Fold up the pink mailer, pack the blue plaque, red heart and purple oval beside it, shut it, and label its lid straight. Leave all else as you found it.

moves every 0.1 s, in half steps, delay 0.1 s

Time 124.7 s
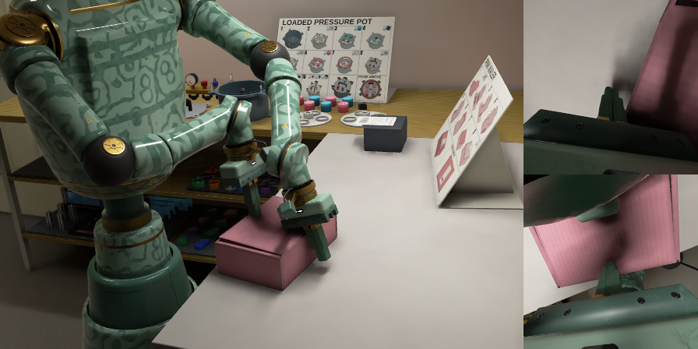C523 R485657565514599491446500416000e424603520 L519673541529594481421534551000e498585614

hold
hold
R497492500499492502500 L499478502
R497474500497484503500 L501454506e528460513
R500452500496476502500 L507432523498500496500
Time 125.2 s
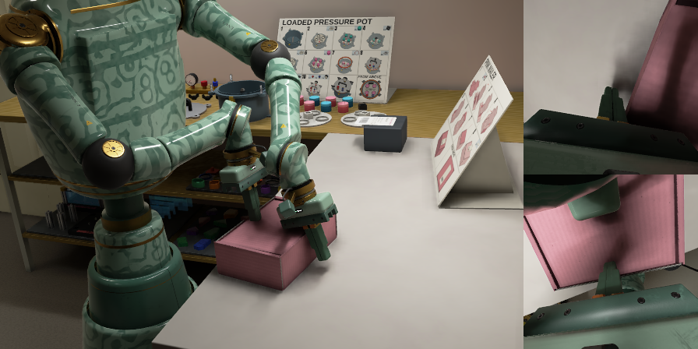C523 R485658565514599491448499415000e424604520 L519671541529594481421535551000e499584614

R498438499495470503500 L513426547496498492500
R497440485495468503500 L520442570495498491500
R494450467495466503500 L525466587495498491500
R488470449493466505500 L527482597495496491500
R485488439493466505500e467496465 L526486601494496488500e539474586
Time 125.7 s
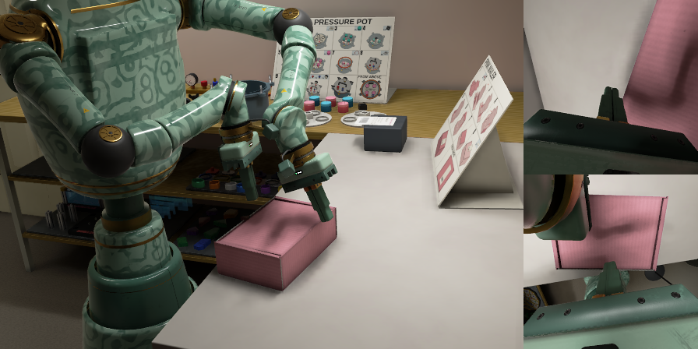C523 R484644561515598490473494404000e426596514 L523656556536591478423542548000e513569629

R486498435493466505500 L526488601494496488500
R485500433493468505500 L526488601496496489500
R485500433495468503500 L526488601496496489500
R486500435495466503500 L526488601496498489500
R483500435493466505500 L525488600495498491500
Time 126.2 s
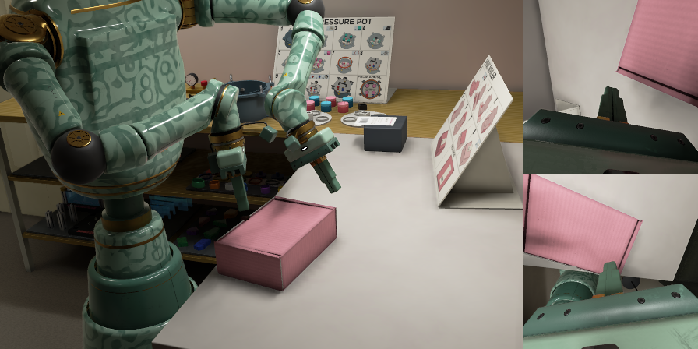C523 R480643544514598489505488401000e415594505 L530653583545585474426552543000e521565654

R485498433492468504500 L525488600495496491530e492512615
R486498435493466502500 L526488601494496488500e483510613
R486498435495466503500 L526488601494496488500e474504611
R485500433493466505500 L525488600496496489500e464508615
R485500433493466505500 L526490601496496489500
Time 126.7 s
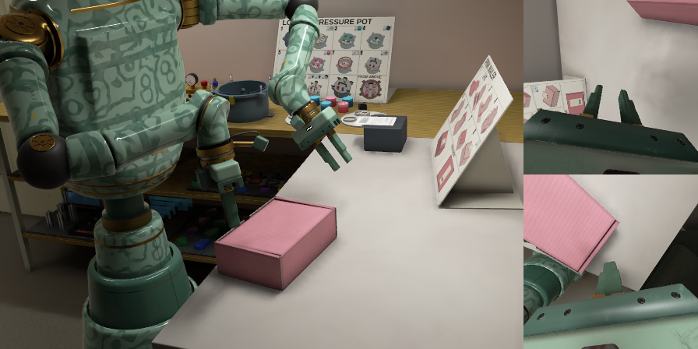C523 R476643525515598488537483409000e404592498 L536649611554579471431562538030e519566685

R485500436495466503500 L526488601494498488500
R486498435493468502500 L523488601494498488500
R485498433492468504500 L523488601496496489500
R485498436495468503500 L525486600495496491500
R488500451496474502500 L525486600495496491500
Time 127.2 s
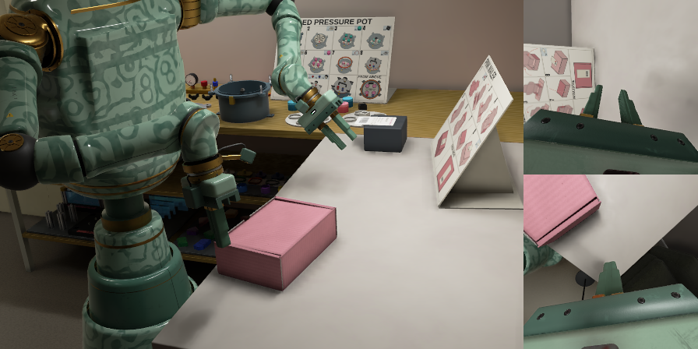C523 R473643509515598487562480424000e394590493 L542646635562572469436569533030e503564713

R492500468496482502500 L523486601494498488500
R497500485 L523486601494498488500
L523488599495496491500
L516490575496496492500
L511492547497498495500
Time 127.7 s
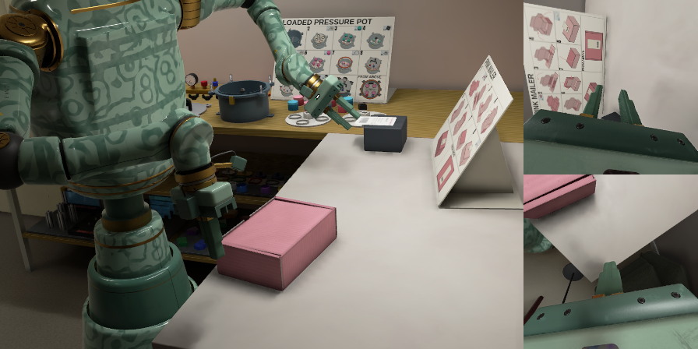C523 R471643499516598486574479436000e391589492 L549642665570563467443577527030e484560730

L507496523
hold
hold
hold
B499502502
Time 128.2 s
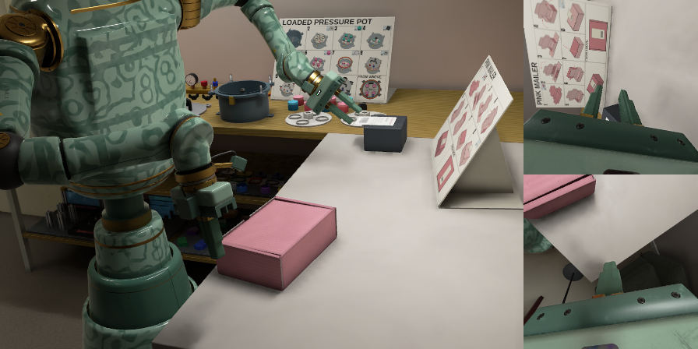C523 R471643499516598486574479436000e391589492 L551642672572561467444579525030e480559733

B498510506
B495520512
B492528518
B490534523
B489538525
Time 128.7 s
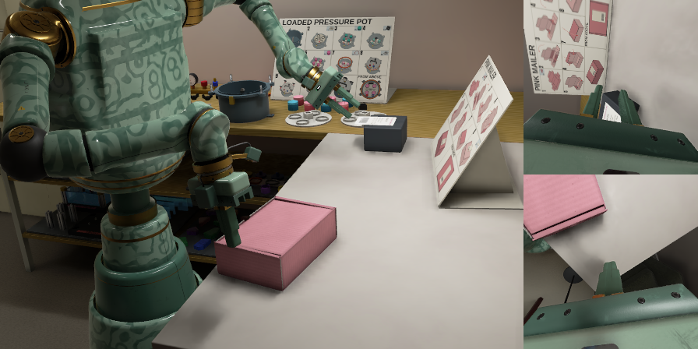C523 R478643509516598487576479439000e398589499 L552642684573561469443579523030e478559743

B489538525
B491535523
B492529519
B494520514
L498496496501500498500 B497510507
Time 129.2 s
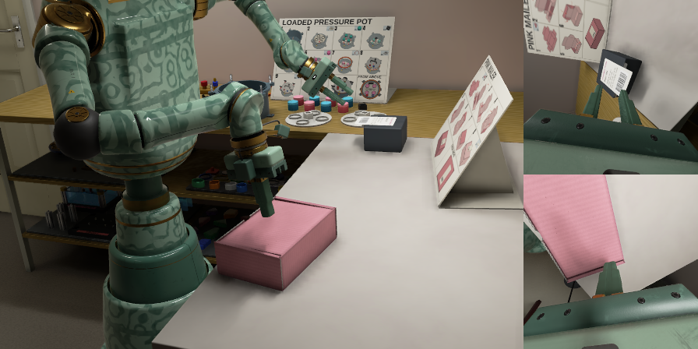C523 R494643538517598488582479446000e414589519 L551642719575561476441579518030e473559769

hold
hold
L498500499
hold
hold
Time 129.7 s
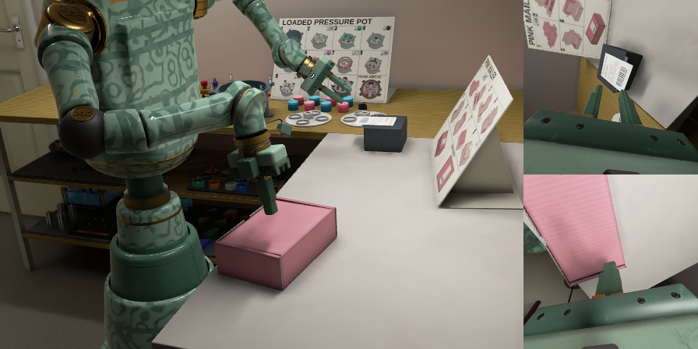C523 R495643539517598489582479447000e416589521 L550642721576561477442579518030e472559772

hold
hold
L502504501498504493500
L503512503493508487500
L506520502491512480500e520512491
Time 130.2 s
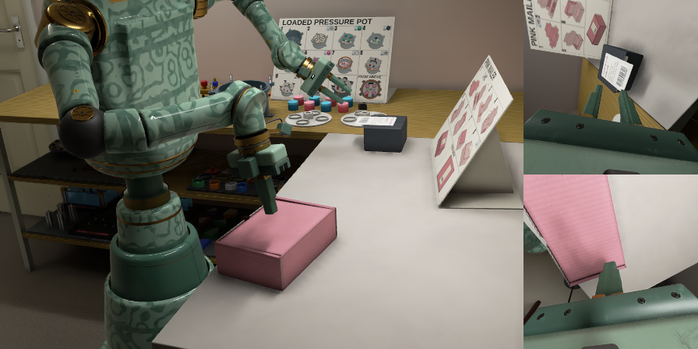C523 R495643539517598489582479447000e416589521 L551642721578558475445582518030e472559772

L506526502487516474500e539512483
L503528500484518472500e554514474
L503526497484520472500
L503526497484520472500
L501526498484518472500e561548454
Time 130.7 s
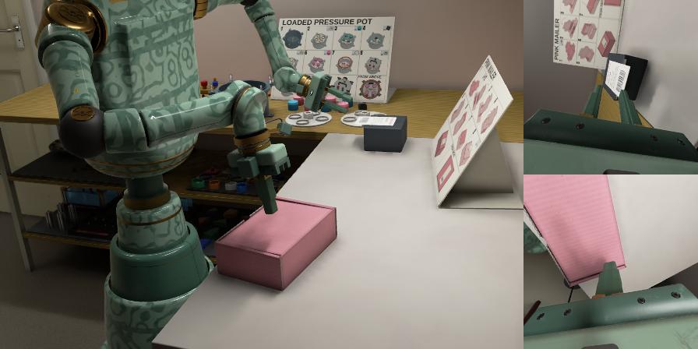C523 R495643539517598488582479447000e416589521 L552650722583534456469594514030e483564766

L501526498484518472500e545562454
L500526500484518472500e531574456
L500526500486518473500e516582459
L504526498486514476500
L517520488491508485500
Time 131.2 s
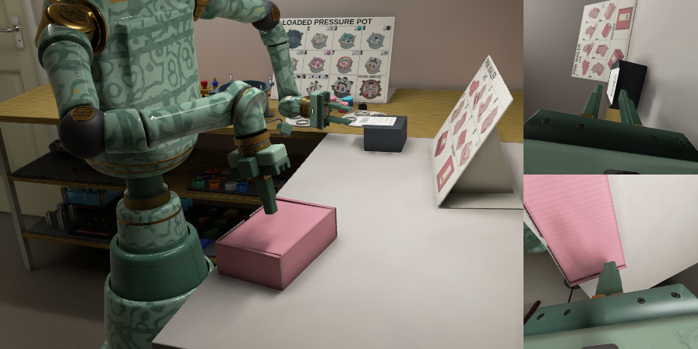C523 R495643539517598489582479447000e416589521 L553657722580508440493600504030e495582754

L530514478e503534477
L530506478
L520502485
L512498492
hold
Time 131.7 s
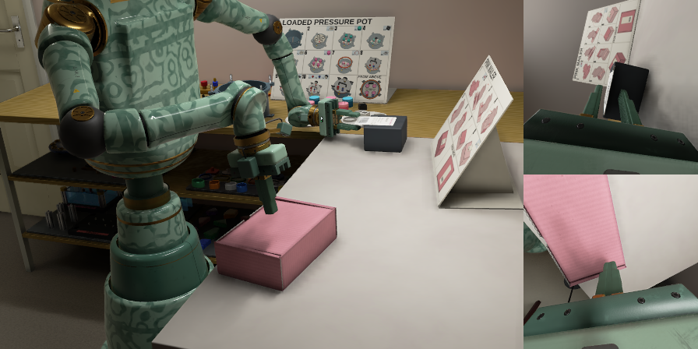C523 R495643539517598489582479447000e416589521 L559660717577500437500600500030e496591748

hold
L499498502500500500470
hold
hold
hold
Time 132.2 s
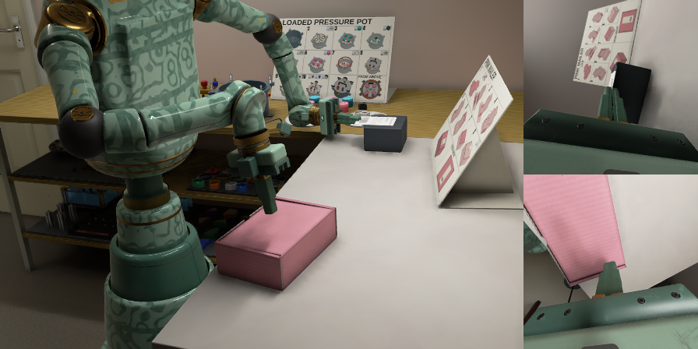C523 R494643539518598489582479447000e416589521 L559659717577500437500600500000e496591748

hold
hold
R503500503500498500500 L496500502
R506500502 L490492502
R504500501500498500500 L483482505
L482472506
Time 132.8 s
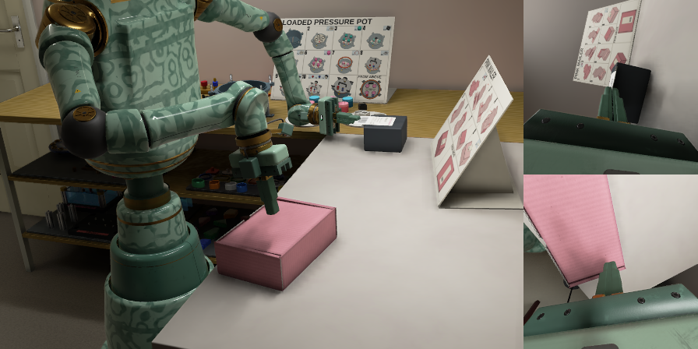C523 R495643540517598489583479448000e417589522 L558659717577500437500600500000e496589749

L482472506
L482470500
L479460475500502500500
L474452446
L466466421500504500500
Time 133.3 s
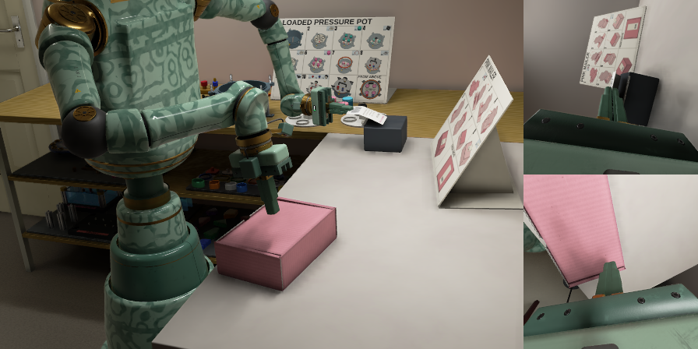C523 R495643540518598489583479448000e417589522 L553649714577500437500600500000e494580755

L460486406500506500500
L460498403
L460500403498506499500
L459500402
L459498402500504500500
